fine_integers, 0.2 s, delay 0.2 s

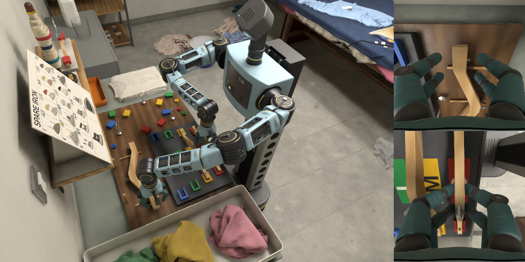R 289 52 110, -1 -2 -100, -100 0 1, 7, tips 19 -11 130, 19 12 131, -19 12 130, -19 -11 130. L 614 217 82, 0 0 -100, 100 0 0, 53, tips 19 35 131, 19 -35 131, -19 -35 131, -19 35 131. Base. Camera 687 751 1091, -30 -59 -75, -90 43 2
28869,5218,11043,22051,-22099,42,700,1871,-1114,12979,1857,1206,13078,-1857,1205,13036,-1857,-1123,13014,61371,21743,8235,-22261,-22162,44,5295,1855,3463,13129,1857,-3452,13076,-1857,-3469,13107,-1857,3454,13064,0,0,0

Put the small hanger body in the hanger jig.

28854,4978,10535,22178,-22228,-289,0,1865,1414,11494,1857,-2665,10241,-1857,-2526,10361,-1857,2488,10388,61376,21806,8216,-22265,-22166,47,5315,1855,3463,13132,1857,-3470,13077,-1857,-3489,13106,-1857,3484,13067,-1,-2,2
